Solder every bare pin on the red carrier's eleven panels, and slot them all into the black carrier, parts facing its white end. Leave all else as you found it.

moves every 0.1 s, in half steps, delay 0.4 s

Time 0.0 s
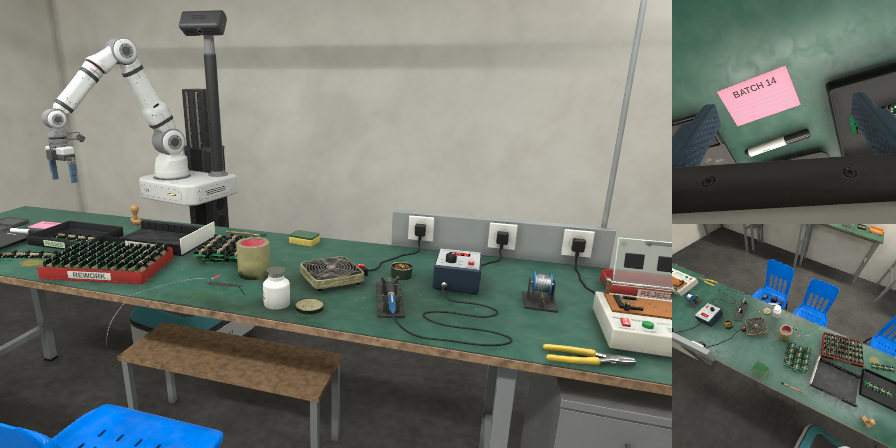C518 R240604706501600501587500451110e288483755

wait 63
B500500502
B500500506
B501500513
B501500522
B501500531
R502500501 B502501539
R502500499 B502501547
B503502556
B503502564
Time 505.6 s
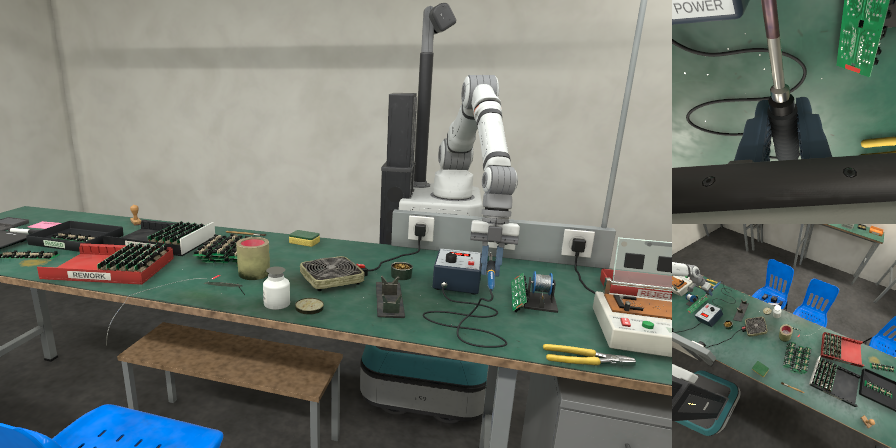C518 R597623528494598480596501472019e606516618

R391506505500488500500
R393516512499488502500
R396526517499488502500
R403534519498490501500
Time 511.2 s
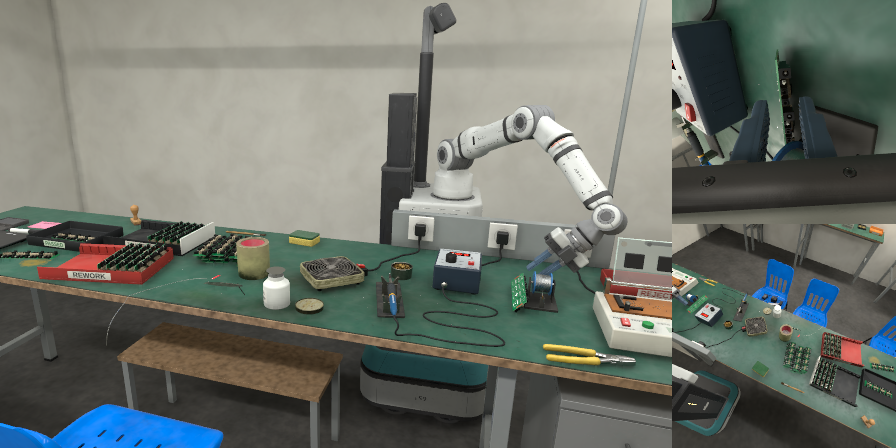C518 R636634554433571521568570478024e647538612

hold
hold
hold
hold
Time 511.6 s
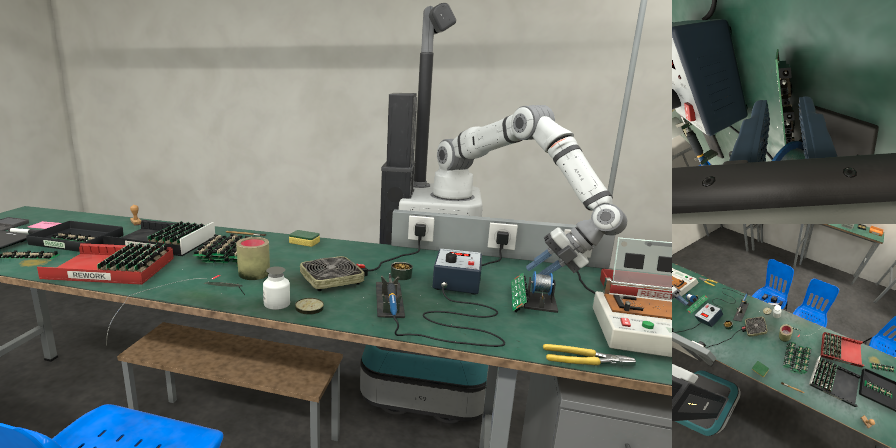C518 R636634554433572521568570479024e647538612

hold
hold
hold
hold
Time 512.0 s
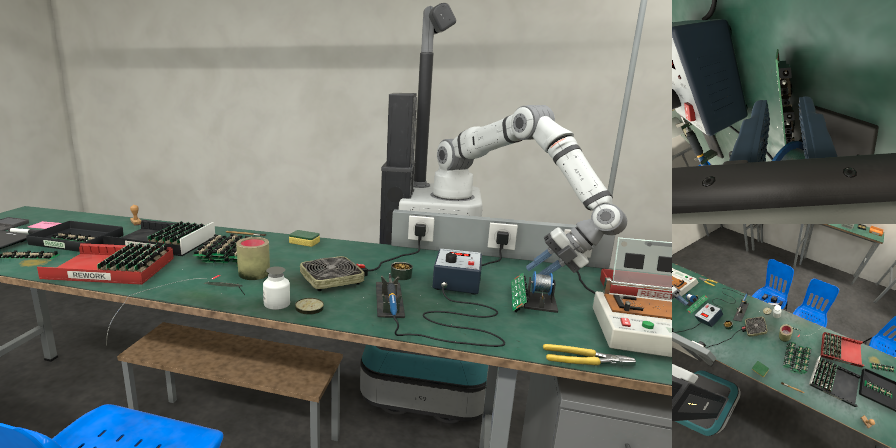C518 R636634554433572521568570479024e647538612

hold
hold
hold
hold
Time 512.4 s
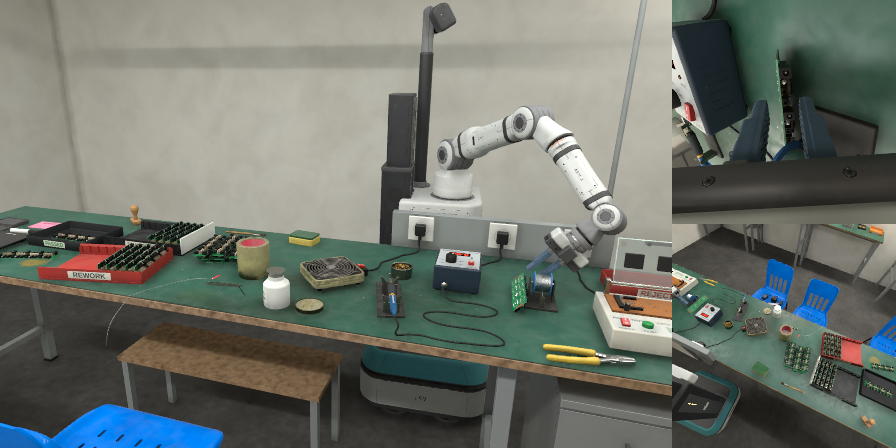C518 R636634554433572521568570479024e647538612

hold
R488512505
R477526508
R473530509
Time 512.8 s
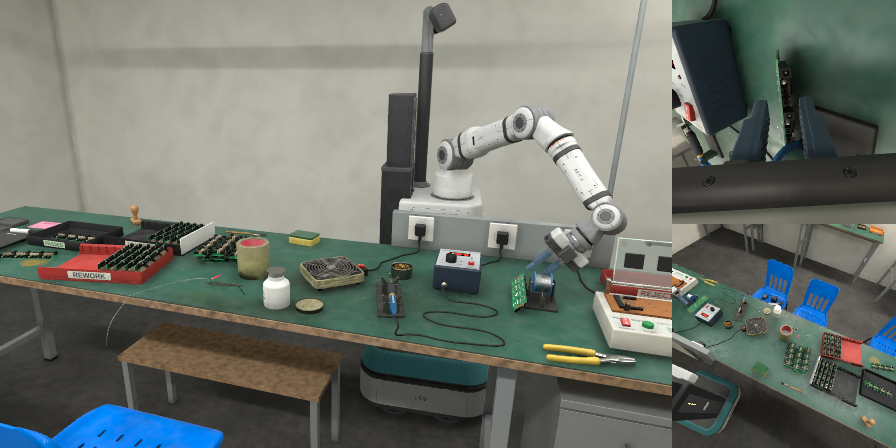C518 R636634554433572521568570479024e647538612

R478524506
R486514505
hold
hold
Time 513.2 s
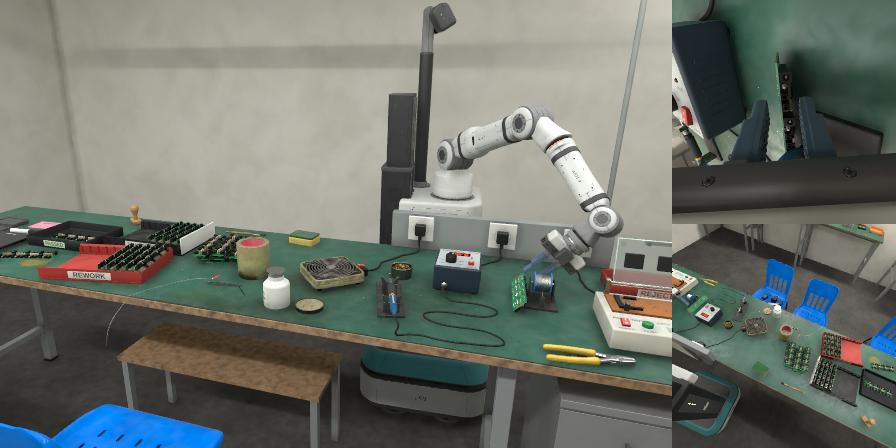C518 R633637555433571521568570479024e646538612

R499498502500500500476
hold
R500500500
hold
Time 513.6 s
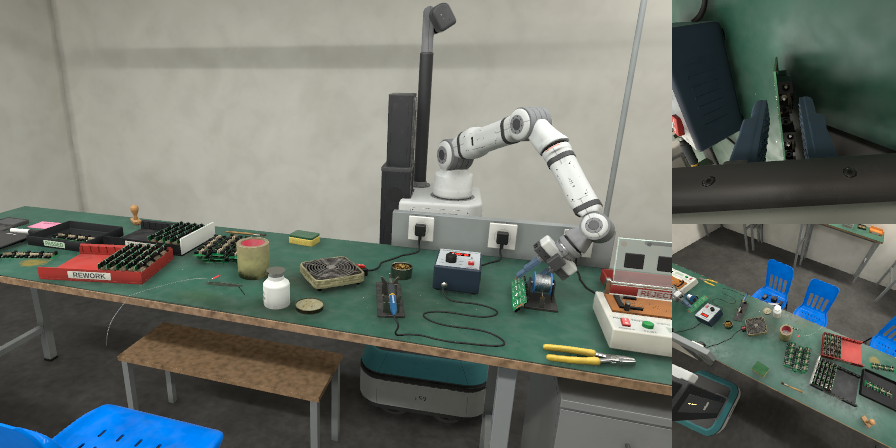C518 R630640556433572521568570479024e645539611

hold
hold
R500498500501500498500
R493484502499500496500
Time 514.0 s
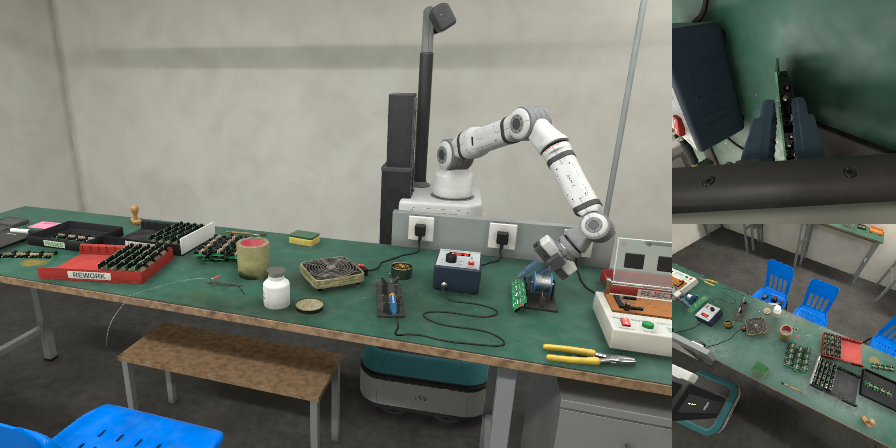C518 R630640556433572521568570479009e644539611

R486466505498500493500
R482448505494500484500
R484438506490500475500
R484434506490500468500
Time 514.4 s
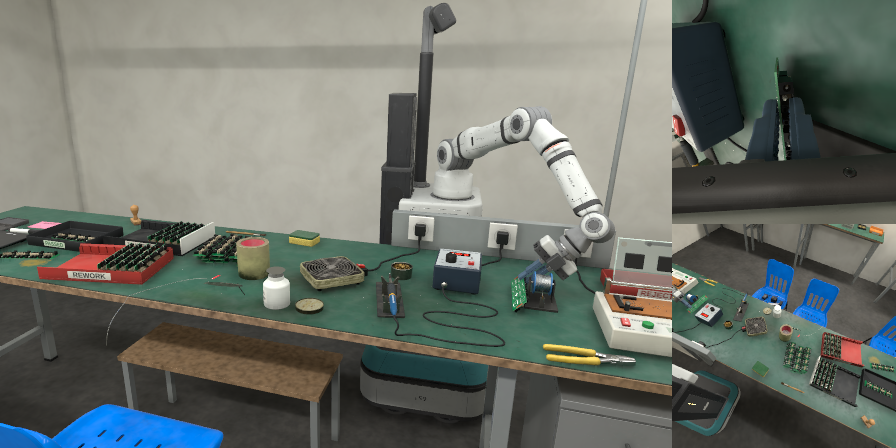C518 R630640556433572521568570479008e644539611

R486438506491500466500
R488444507490500468500
R487448509488500468500
R487448509488500468500
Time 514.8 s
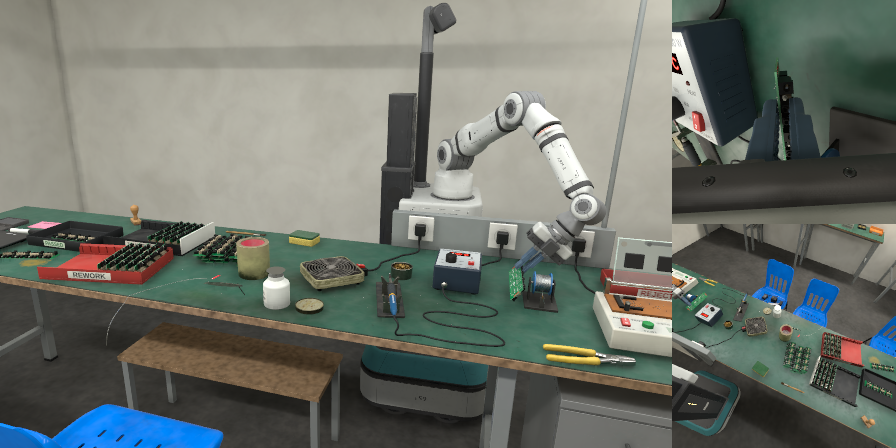C518 R627630557442580518576560476008e639525616

R488446507488500468500
R490446508491500466500
R488448507490500468500
R488452507490500470500
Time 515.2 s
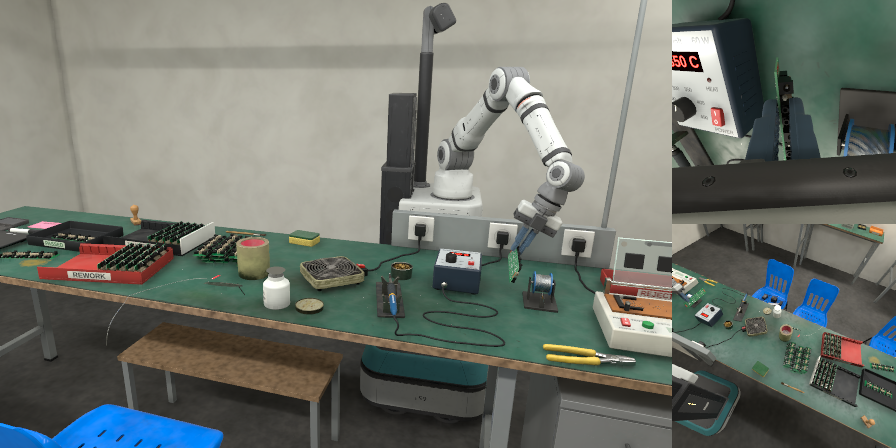C518 R624618559464592511588538473008e629509625

R490456506493500473500
R495472503496500484500
hold
hold
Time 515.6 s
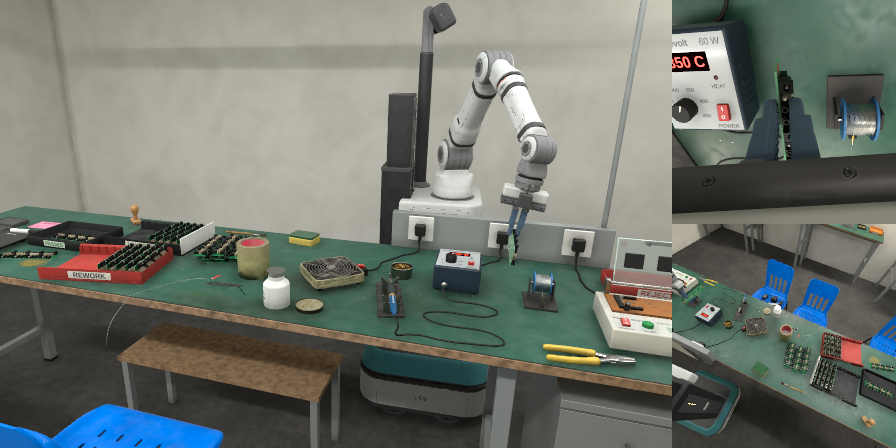C518 R622607560487599504595513471008e620498635

hold
hold
hold
R499500502
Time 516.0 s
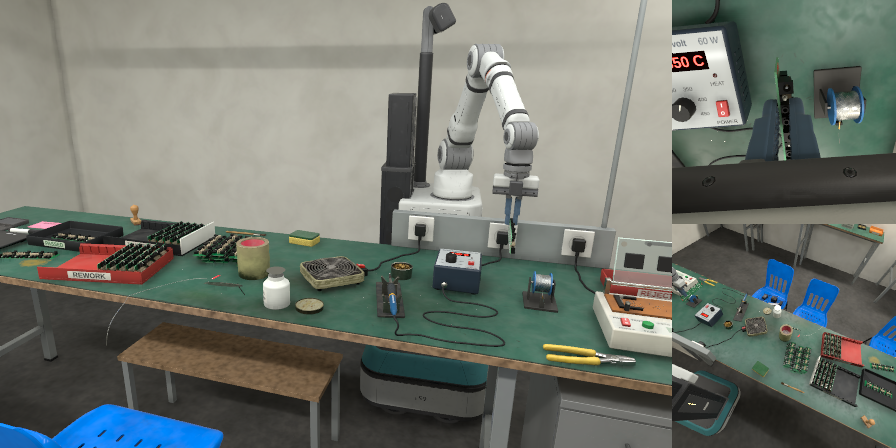C518 R620601561500600500596500470008e616494640

hold
hold
hold
hold
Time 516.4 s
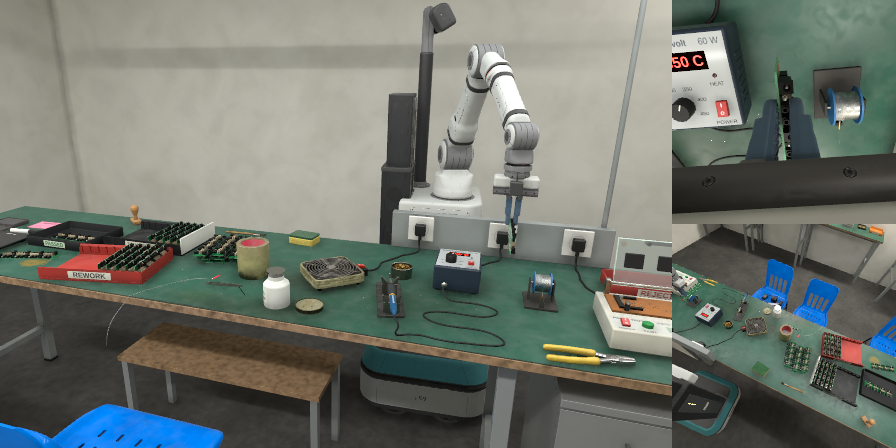C518 R621601561500600500596500470008e616494640

hold
hold
hold
hold
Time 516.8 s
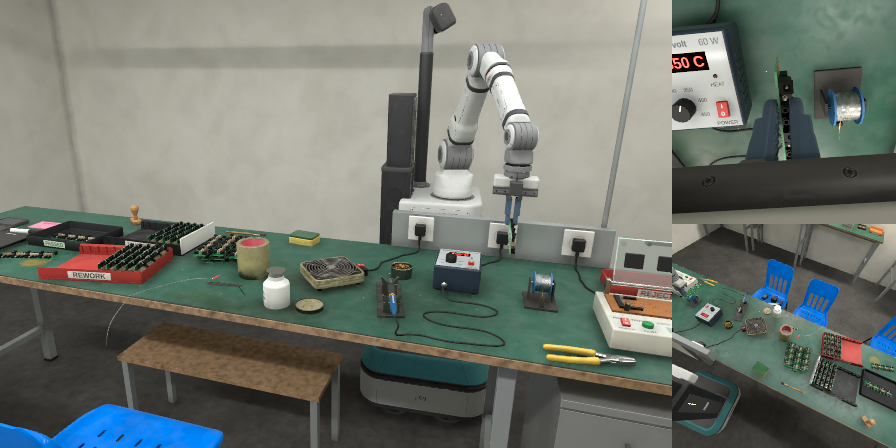C518 R620601561500600500596500470008e616494640

hold
hold
B499500500
B496500500
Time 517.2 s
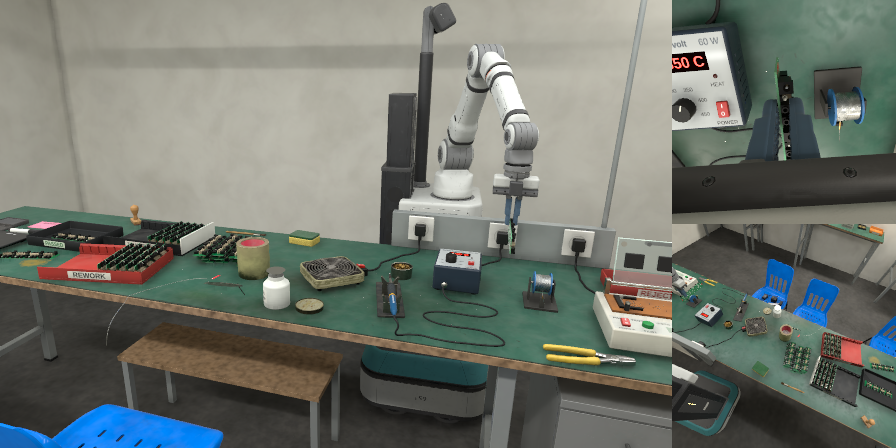C518 R620601561500600500596500470008e616494640

R498500499 B493500500
B491500499
B488500499
B485500499
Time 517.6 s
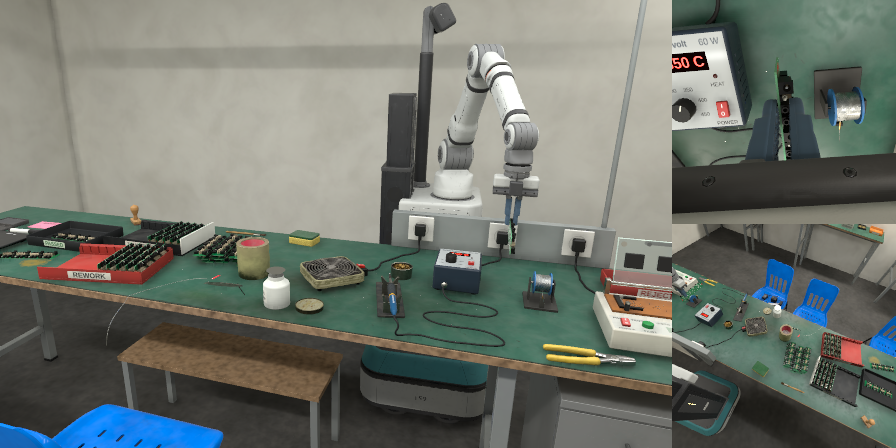C518 R620601561499600500596501470008e616494640

B482500498
B478500498
B475500497
B473500497
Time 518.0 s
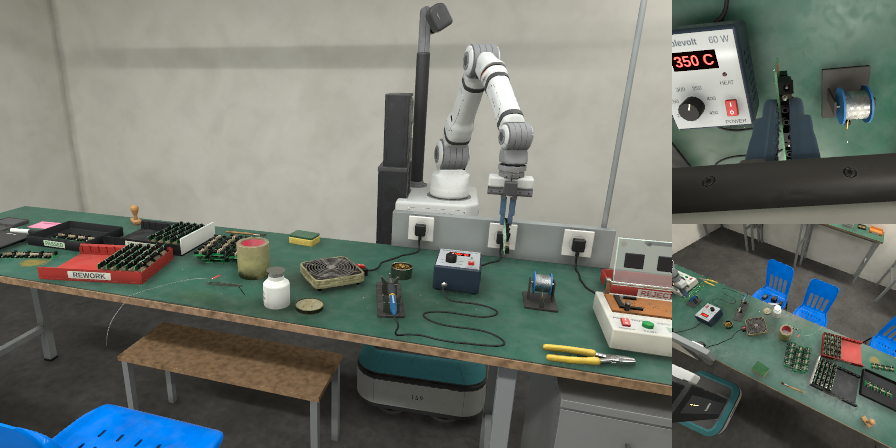C518 R617602562499600500596501470008e612494641

B471500496
B468500495
B465500495
B462501495
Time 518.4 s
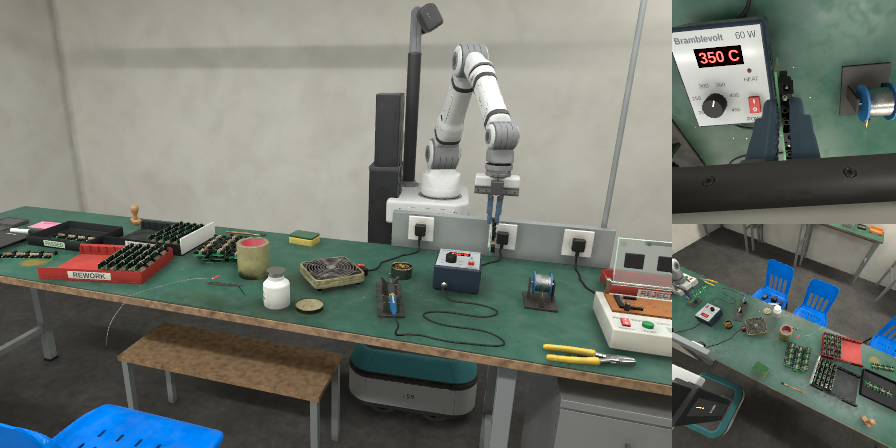C518 R608601564499600500596501470008e603494643

B460501494
B458501495
B456501495
B454501496
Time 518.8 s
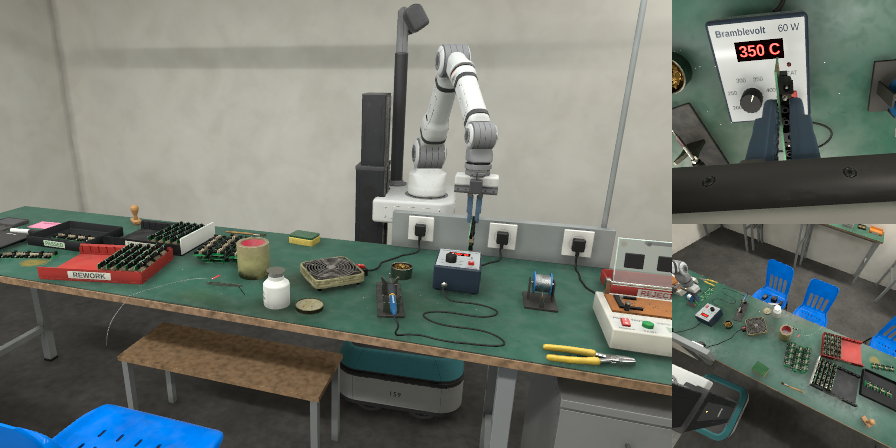C518 R594601567499600500595501470008e590494647

B452500496
B450500496
B448500495
B446501495
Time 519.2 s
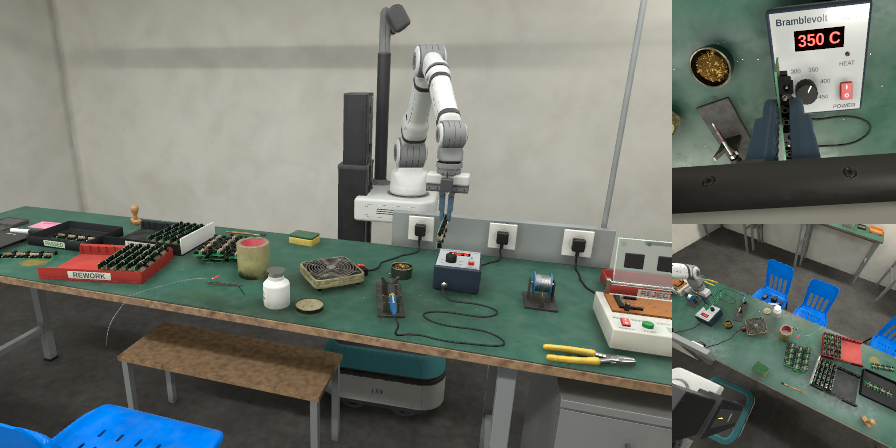C518 R576602572499600500595501469008e572494651

B445501495
B444500495
B443501496
B442501495
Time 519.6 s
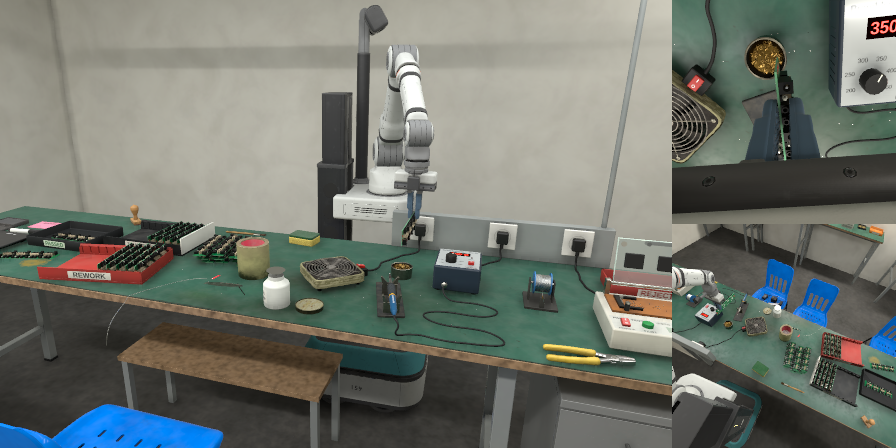C518 R554602577499600500595501469008e551494656

B441501496
B440500496
B439500497
B439501496
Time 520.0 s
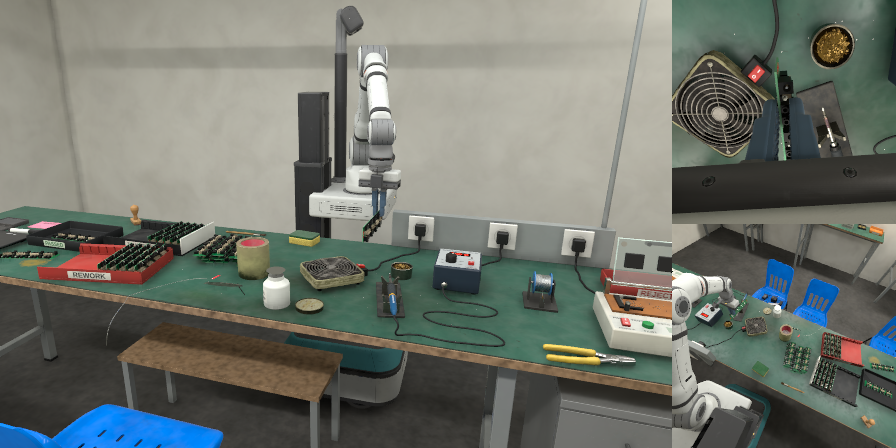C518 R530601583499600500595501468008e527494662

B439501495
B439500497
B439500497
B439501497
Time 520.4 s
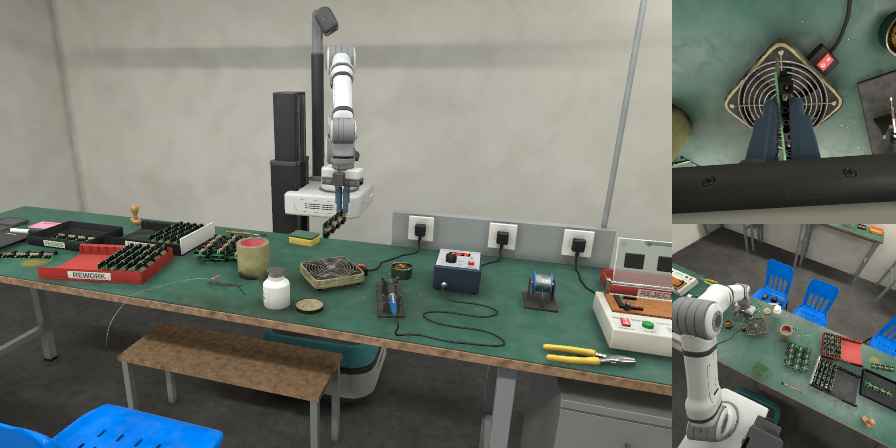C518 R504601590500600500594501467008e502494669

B439501496
B440500497
B441500498
B441500497
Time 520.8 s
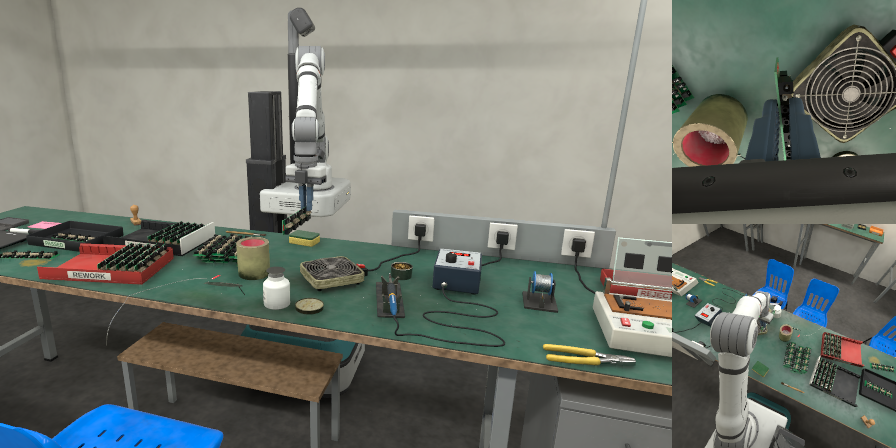C518 R477601597500600500594501466008e476494676

B442501497
B443500497
B444500498
B446500497
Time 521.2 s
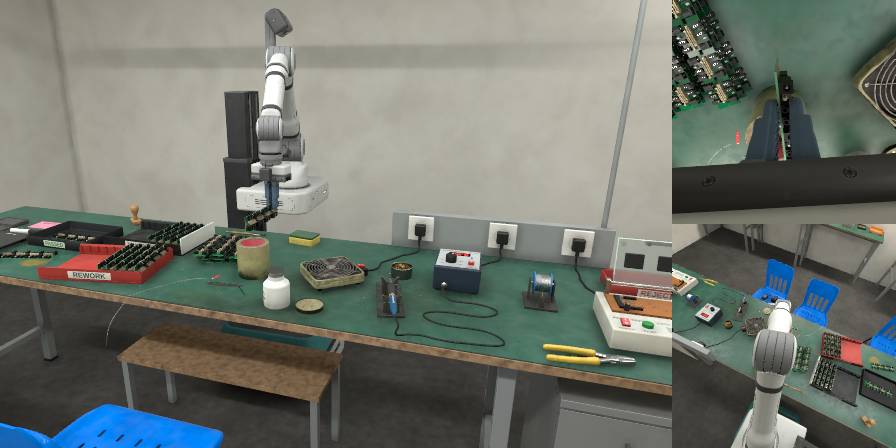C518 R451601604500600500594500465008e451494683

B448500497
B449500497
B450501497
B453501497
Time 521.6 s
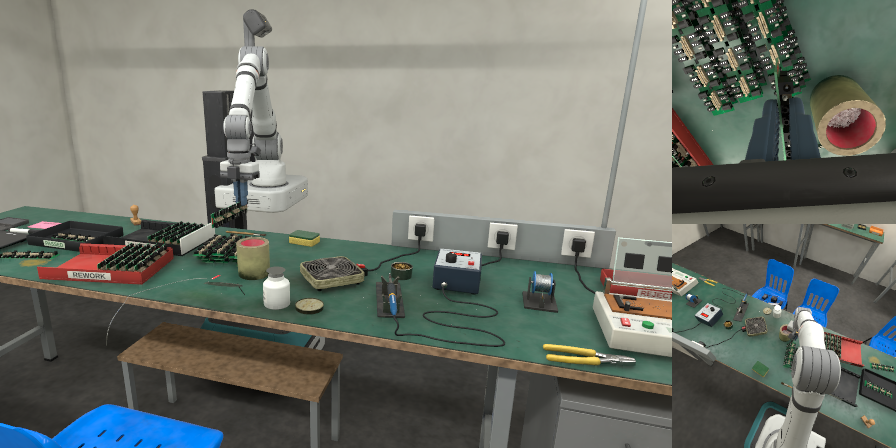C518 R426601611500600500593500464008e427494690

B455501498
B457501499
B459501499
B461501500
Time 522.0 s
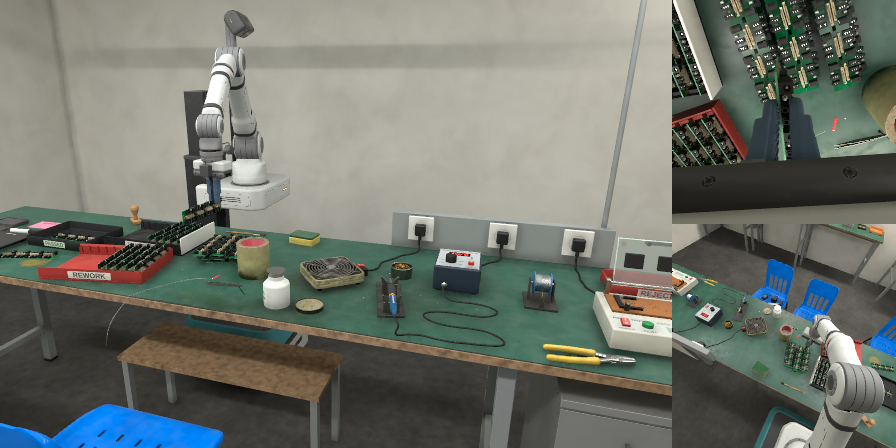C518 R404601618500600500593501464008e405494697

B464501500
B466501501
B469501501
B472501501
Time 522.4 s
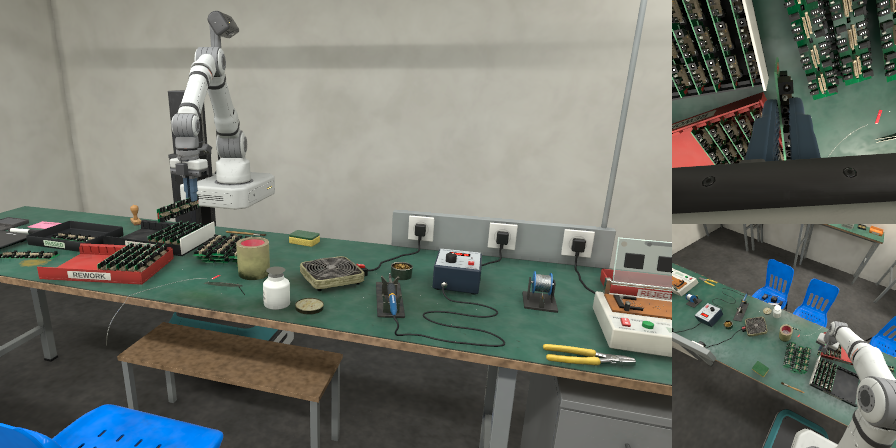C518 R385601623500600500593500463008e387494702

B474501501
B477501501
B480501501
B483501500
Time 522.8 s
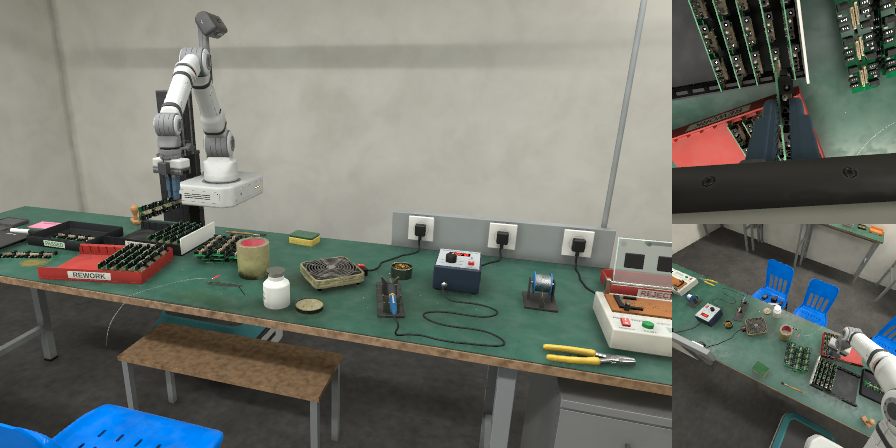C518 R370601628500600500593500462008e373494707

B486501500
B489501500
B492501500
B495501500
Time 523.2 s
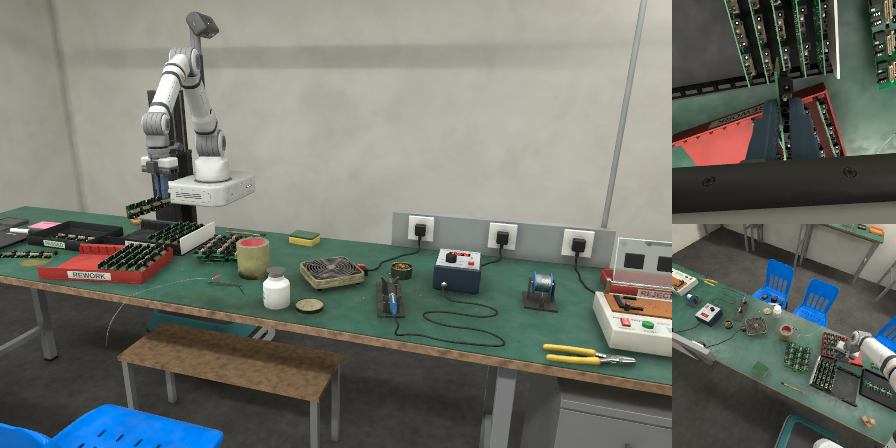C518 R361601631500600500593500462008e363494710

hold
hold
hold
B500500500
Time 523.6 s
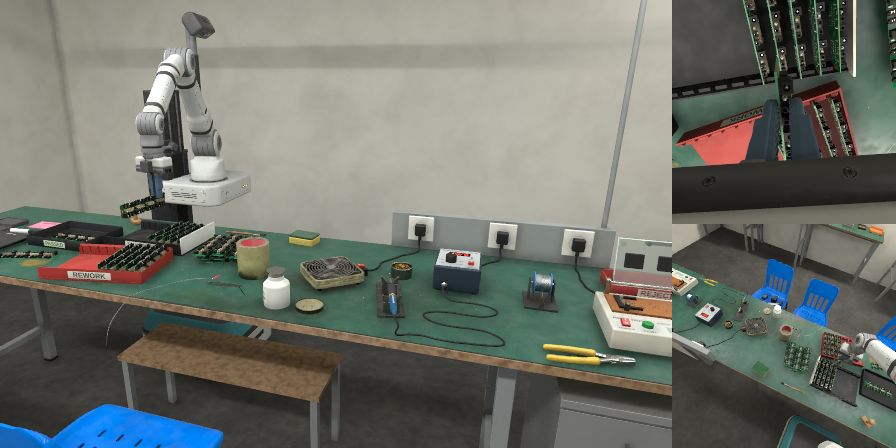C518 R356601633500600500593500462008e359494712

hold
hold
hold
R497504526500498500500
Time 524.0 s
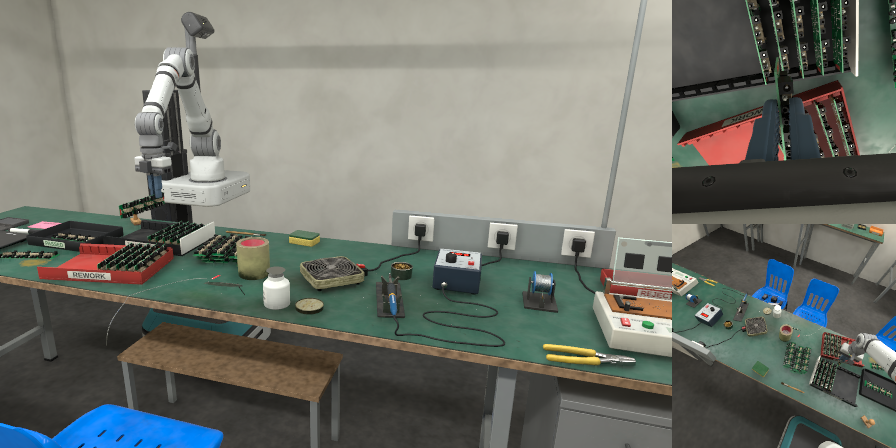C518 R356601633500600500593501462008e358494712

R493508556500494500500
R490512580500492500500
R490518590500492500500
R490532590500494500500
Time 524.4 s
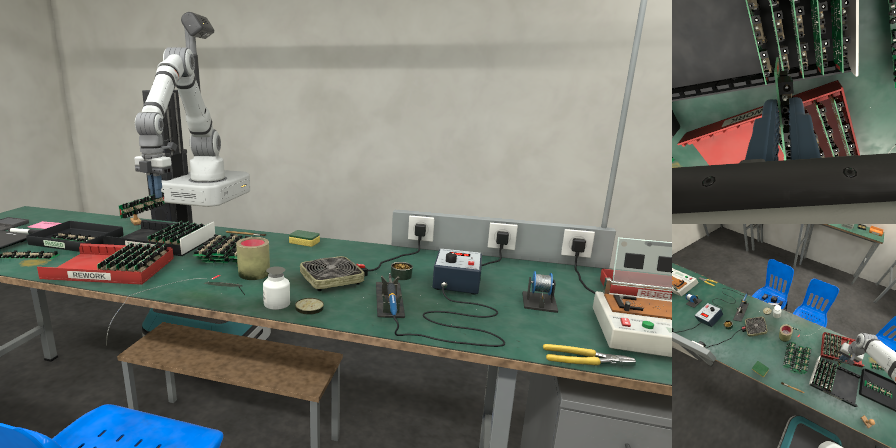C518 R356601633500600500593500462008e358494712

R489546584500494500500
R490562572
R492572560502498501500
R495566546502498501500
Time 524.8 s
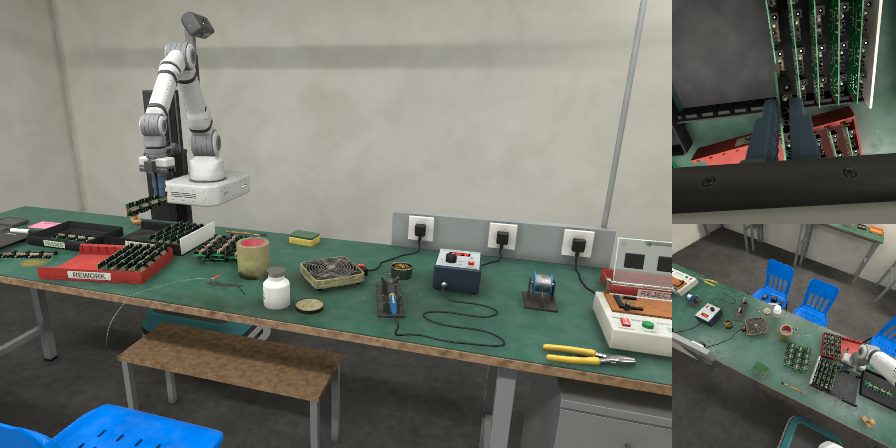C518 R354604648500600500594500467008e357488721

R497550532
R497526518
hold
hold
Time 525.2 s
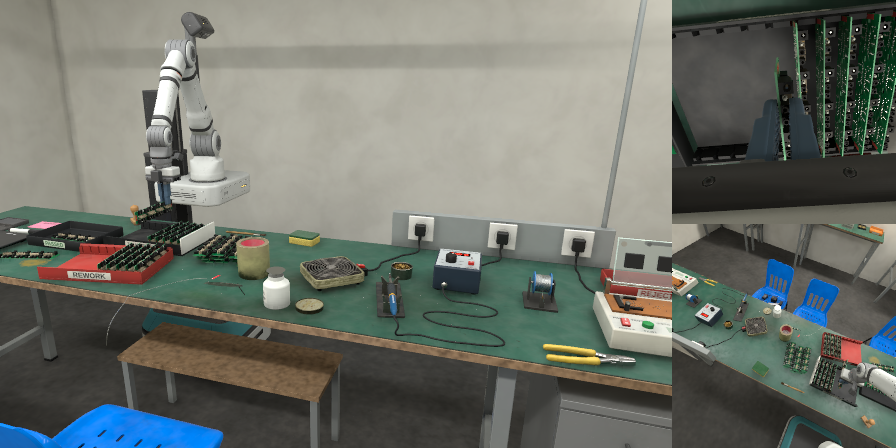C518 R351617664500600500595500470008e356487723

hold
R500500500
hold
hold
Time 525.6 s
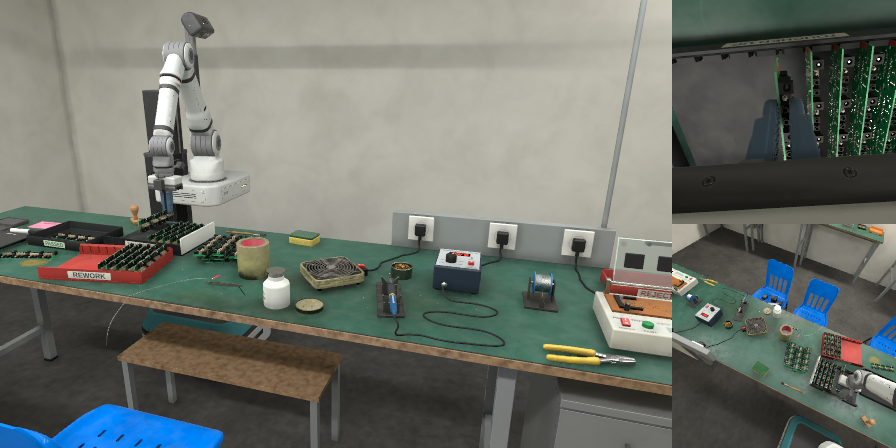C518 R351624668500600500595500470008e355488721

hold
hold
hold
hold
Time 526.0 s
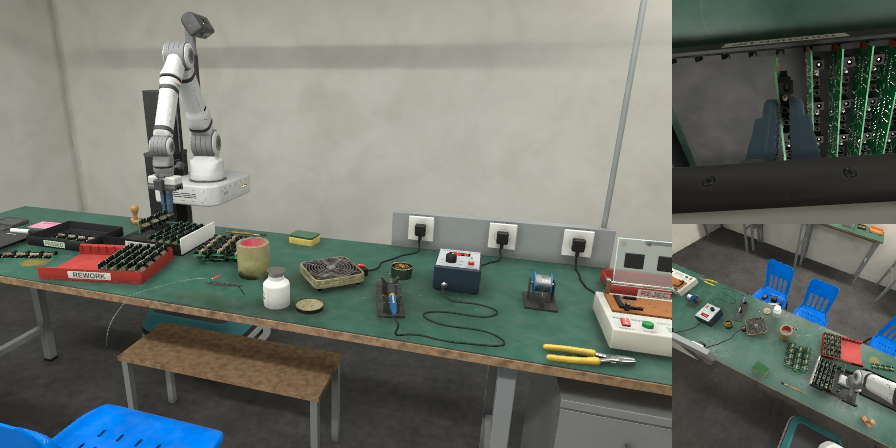C518 R351624668500600500595500470008e355488721

hold
hold
hold
hold
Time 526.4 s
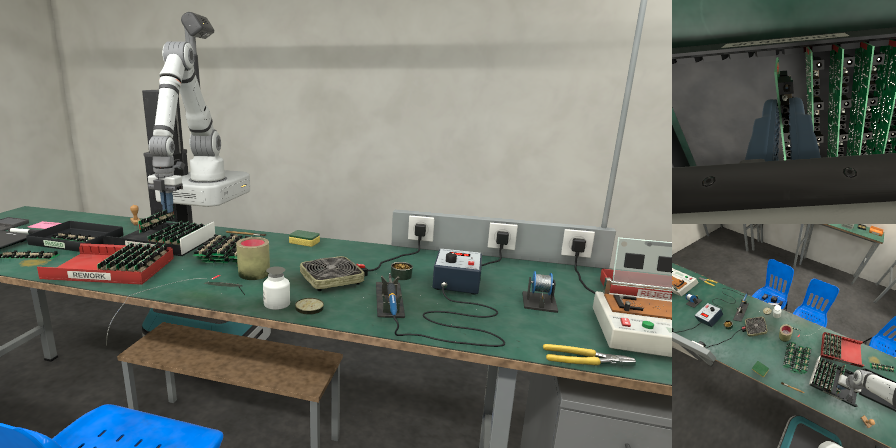C518 R351624668500600500595500470008e355488721

hold
hold
hold
hold
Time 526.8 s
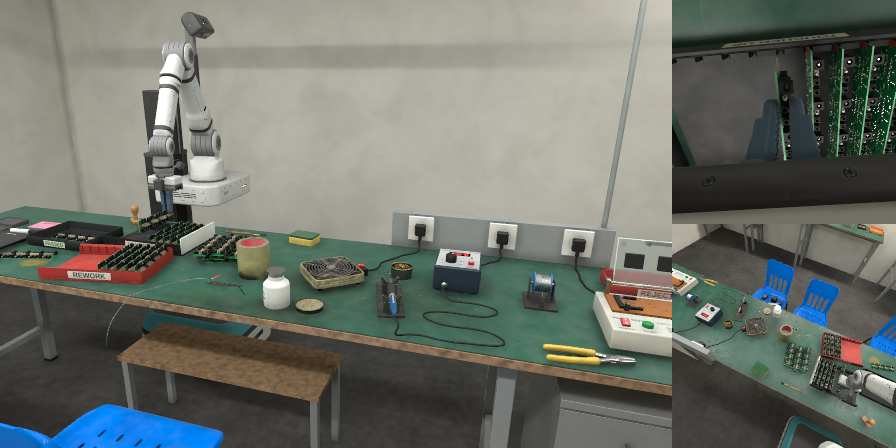C518 R351624668500600500595500470008e355488721

hold
hold
hold
hold
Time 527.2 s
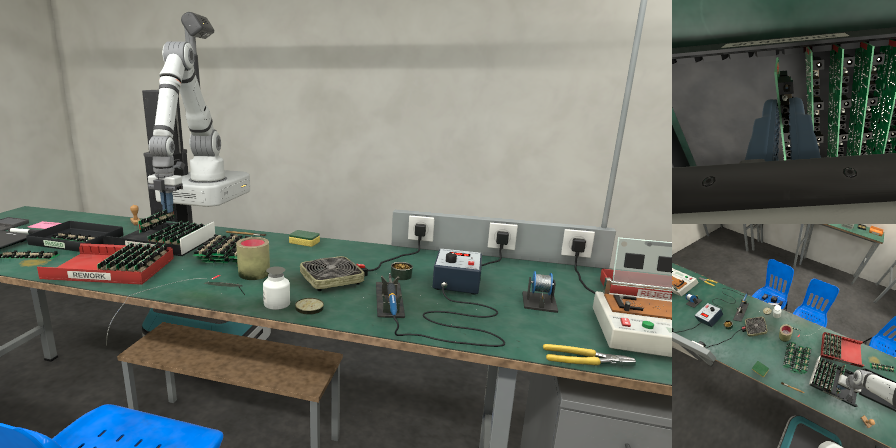C518 R351624668500600500595500470008e355488721

hold
R502520501
R504538499498500499500
R502540499
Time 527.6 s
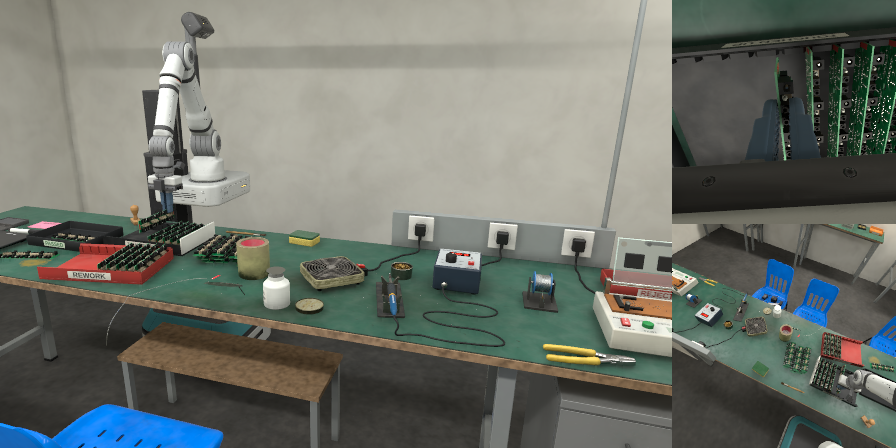C518 R351624668500600500595500470008e355488721

R500528500
R499524502
R500524500
R501524498
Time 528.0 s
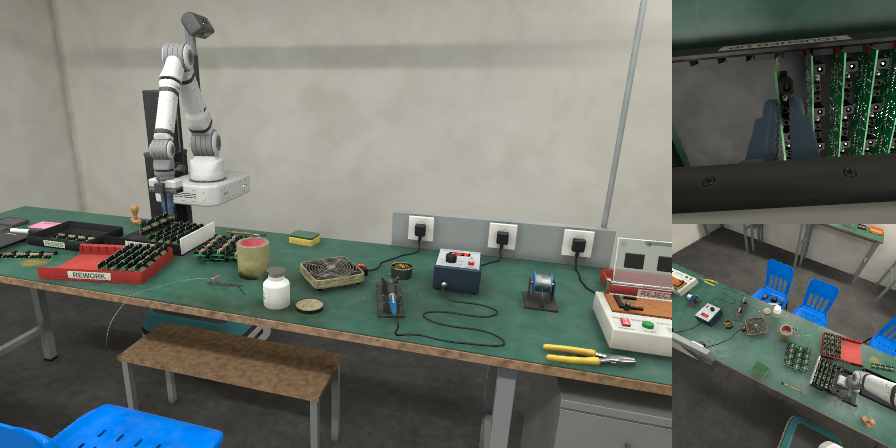C518 R351628668500600500595500470008e355490717

R500522500
R500512500
hold
R500502500
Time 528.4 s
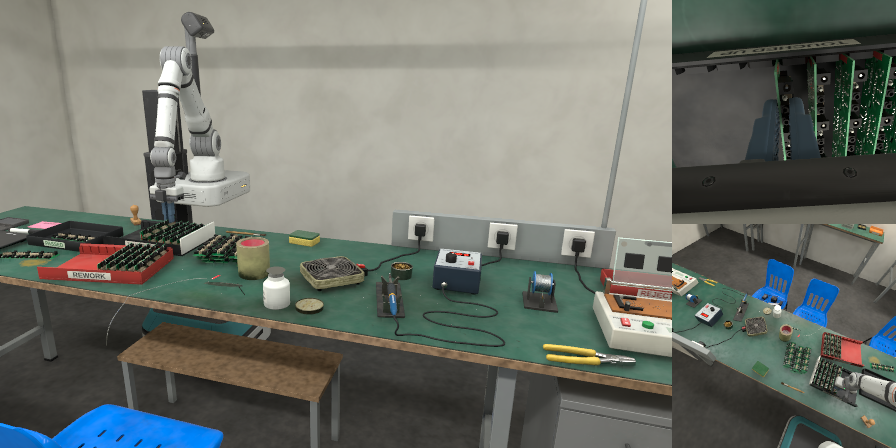C518 R351634668500600500595500470008e355493713

hold
hold
hold
hold
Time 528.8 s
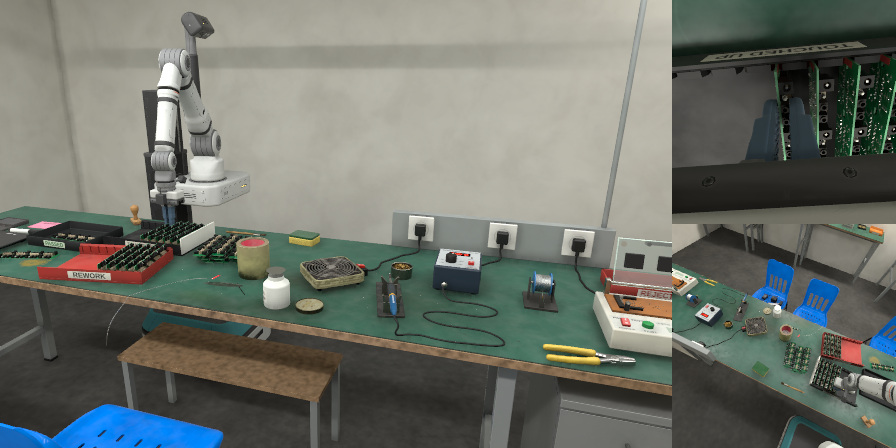C518 R351637668500600500595500470008e355495711

R500500500
hold
hold
hold
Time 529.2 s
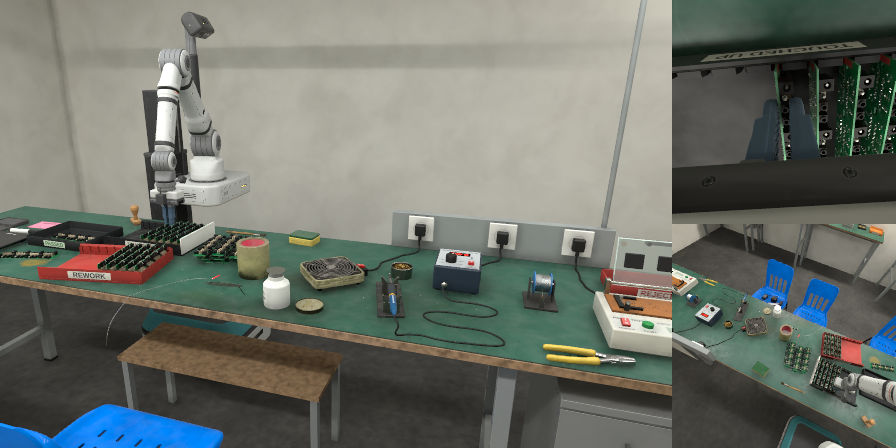C518 R351637668500600500595500470008e355495711

hold
R500500500500500500510
R500500500500500500509
hold
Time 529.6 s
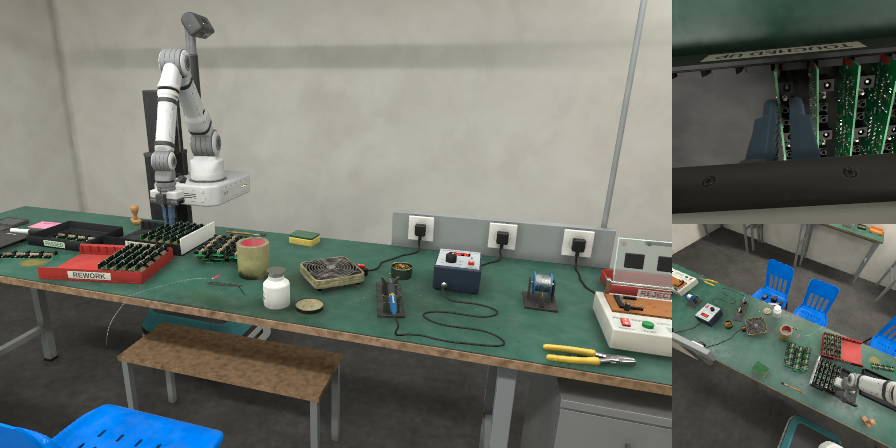C518 R351637668500600500595500470008e355495711

hold
R500486500
R500458500
R499432496498496499500
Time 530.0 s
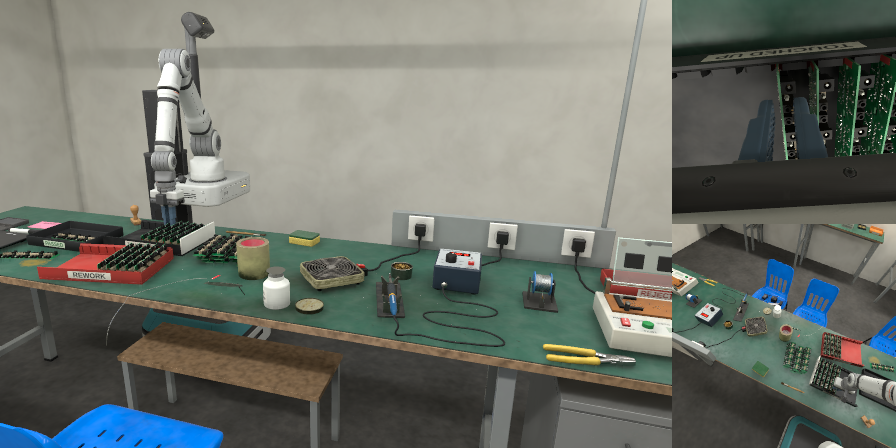C518 R351637668500600500595500470018e355495711

R497418487497490497500
R496426476493484496503
R493452465489476493500
R493476457486470492500
